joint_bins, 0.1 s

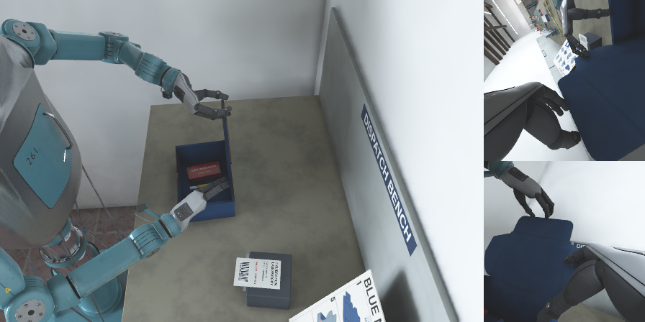R joints 21 22 -44 88 46 6 7, 526 -15 135, 50 70 -50, 66 7 75, 96, tips 18 -11 124, 21 103 125, 4 106 125. L joints 46 45 -48 119 20 -39 -37, 570 142 316, 96 11 -26, -12 99 -3, 44, tips 15 -17 124, 21 -76 125, 4 -76 125. Torso joints 416. Base. Camera 634 -677 1046, -2 65 -76, 100 -1 -3

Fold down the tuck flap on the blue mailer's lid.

128 128 128 128 128 128 128 255 128 128 128 128 128 128 128 128 128 124 129 129 132 124 126 130 118 128 128 128 128 128 128 128 128 128 128 128 128 128
